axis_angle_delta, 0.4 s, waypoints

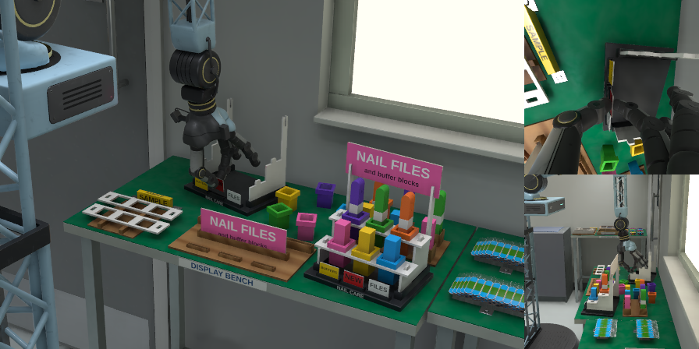R 631 11 843, 21 -5 -98, 96 -17 21, 0, tips 0 -11 176, 30 100 174, 0 10 178, -30 100 174. Camera -756 -957 1605, 78 48 -41, 53 -85 2

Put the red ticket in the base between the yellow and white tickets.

position: 0.2 -0.1 -1.7; rotation: -0.19 0.98 0.04 0.4; gripper: 0.0; thumb: 0.0 0.5 -0.2; index: 0.0 0.0 0.0; middle: 0.0 -0.6 -0.2; ring: 0.0 0.0 -0.1
